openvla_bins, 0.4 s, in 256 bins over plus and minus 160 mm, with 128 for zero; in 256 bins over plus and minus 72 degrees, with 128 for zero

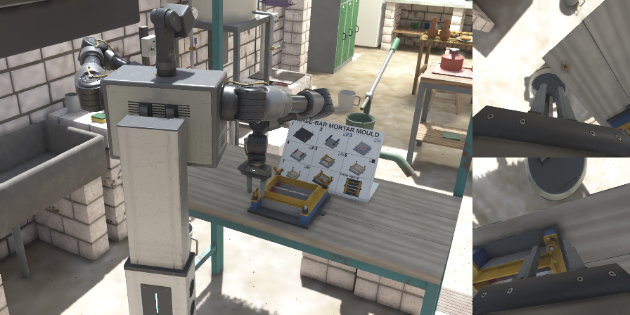R 78 136 1989, -1 90 44, -86 -23 46, 46. L -356 -52 2082, -1 90 43, 99 -5 13, 20. Base. Camera 1933, 1 -90 -43

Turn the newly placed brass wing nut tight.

128 128 128 128 128 128 106 128 128 128 128 128 128 46 128 128 128
